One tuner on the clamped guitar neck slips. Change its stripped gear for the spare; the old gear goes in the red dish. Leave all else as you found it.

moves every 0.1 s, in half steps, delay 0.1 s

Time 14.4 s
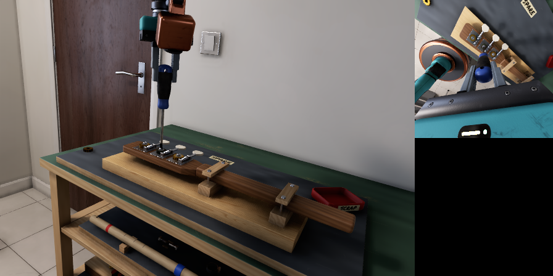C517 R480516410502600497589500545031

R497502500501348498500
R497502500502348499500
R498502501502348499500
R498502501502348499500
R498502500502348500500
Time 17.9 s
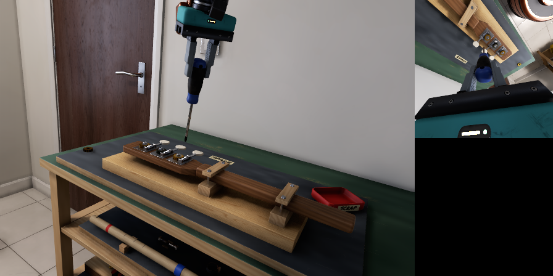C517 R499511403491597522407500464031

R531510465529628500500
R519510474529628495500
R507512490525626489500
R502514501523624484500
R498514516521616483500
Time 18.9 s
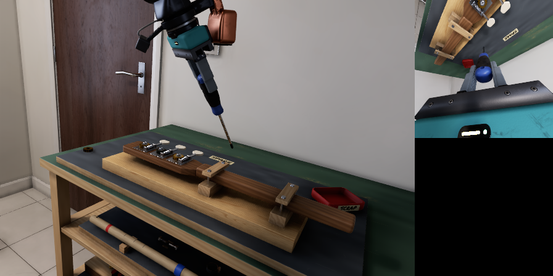C517 R506517403550584520463501593031

R525514576504596476500
R536518585501598476500
R549524590498600476500
R559532593495598476500
R565550587494592479500
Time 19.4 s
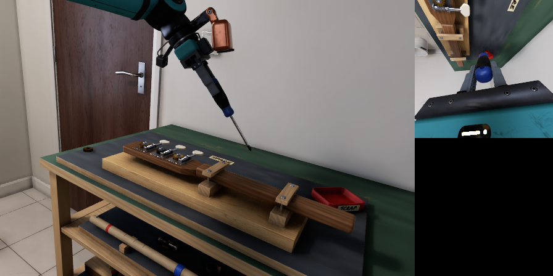C517 R512521418563576483525501597031

R566576577492580482500
R554600558493562486500
R537614538495542491500
R520606517
R507584505
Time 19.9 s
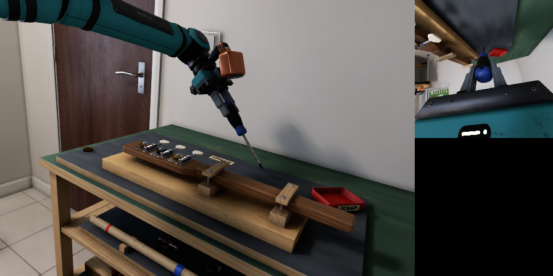C517 R523538431555568452565500576031

R497560503500504500506
R488542508
R481538515
R474542521
R469552526503498503500
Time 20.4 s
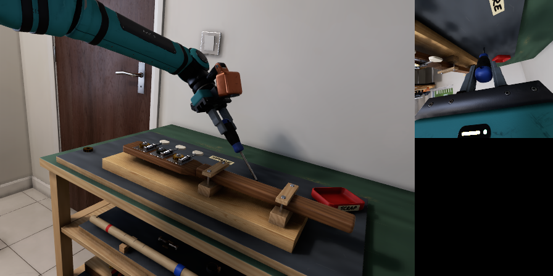C517 R522549433554568450568500574032

R468562527
R469570525504500504500
R472574523504500504500
R475576520
R479574516504500504500
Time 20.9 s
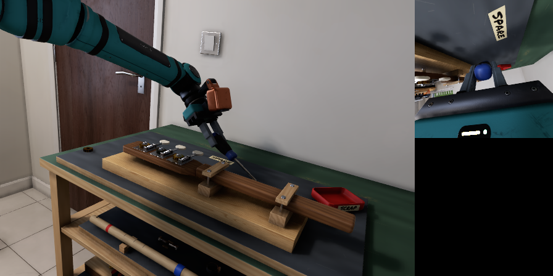C517 R517562438554569451567500574032

R484566512
R488556508504500504500
R493540504
R496524501
R497512500501500501518
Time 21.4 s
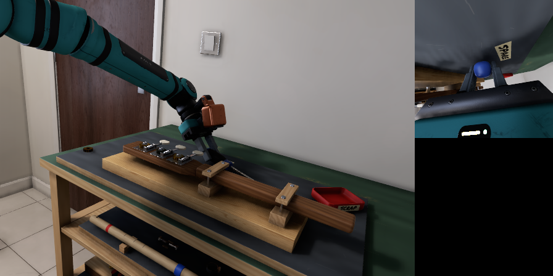C517 R515573440553570452567500574032

hold
hold
hold
hold
hold
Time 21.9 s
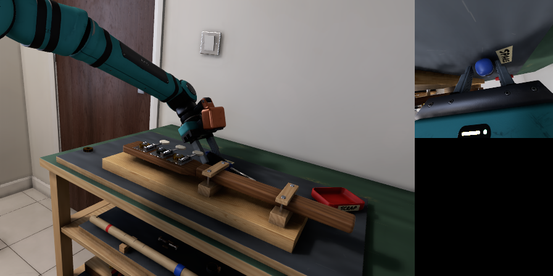C517 R515575440552571452567500574050

hold
R496484501
R493468504
R487436509
R481408512
R474374513501504501500
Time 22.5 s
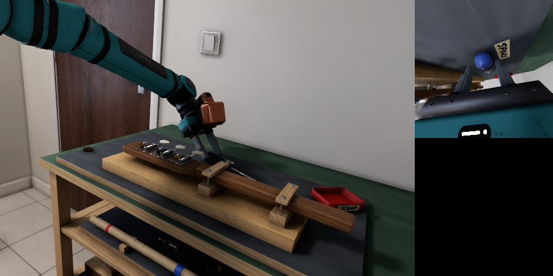C517 R514570441552571452567500574050

R466356510504510504466
R452360492512528510500
R440382471521546516500
R428422445532570521500
R420456424541586523500
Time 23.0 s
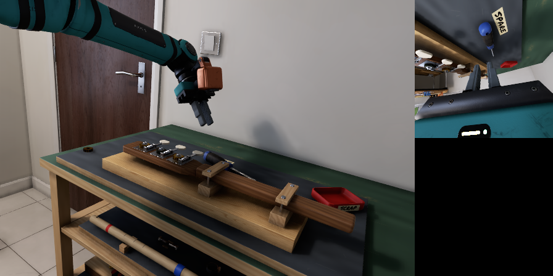C517 R506546440541577450578499563016

R417480414551598522500
R416494409554604519500
R418500409557608513500
R422502410559608505500
R428502416557604496500
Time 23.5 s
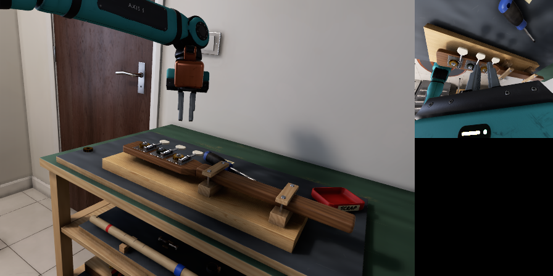C517 R491543424503594467600498503016

R437506423554596490500
R449524436543580488500
R461544452532562489500
R477552469518540492500
R486548483
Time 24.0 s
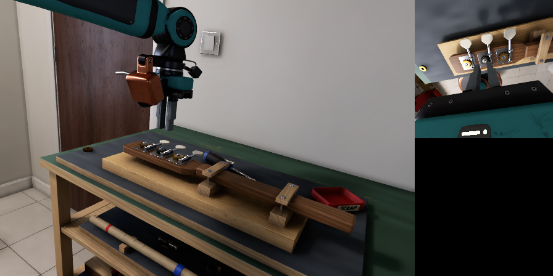C517 R481547411499600497586500448016

R495532492
R497516495502502499500
hold
hold
R497498499
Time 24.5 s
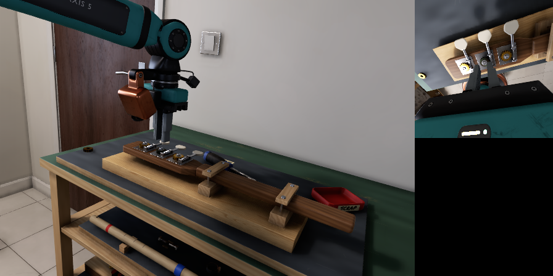C517 R480552410500600500582500443016

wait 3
R499508498
R499518498
R499528498
R499530498
R499522498
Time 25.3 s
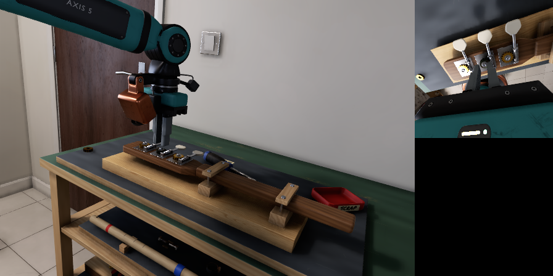C517 R480555410500600500582500443016

R499512498500492500484
R497504499500454500500
R497500499500410500500
R497500499500374500500
R497500499500354500500
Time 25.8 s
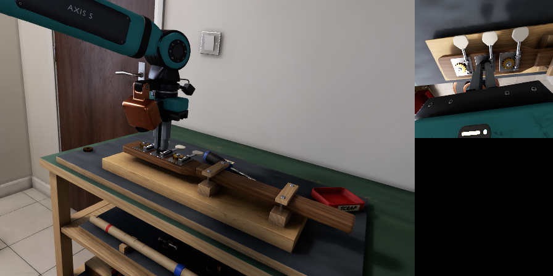C517 R480558410500600500594500466007

R498500499500346500500
R498500500500344500500
R498500500500344500500
R498500499501344498500
R498500499501344498500
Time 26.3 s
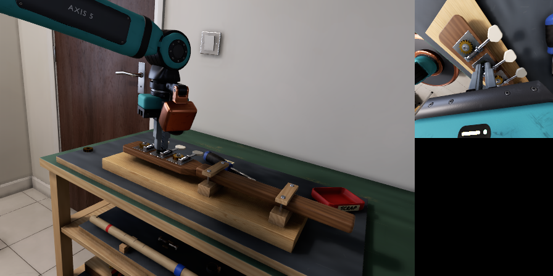C517 R480558410500600500579500562007

R499500499501344499500
R499500498502344499500
R500500500500344500500
R500500500500344498500
R500500500500344498500
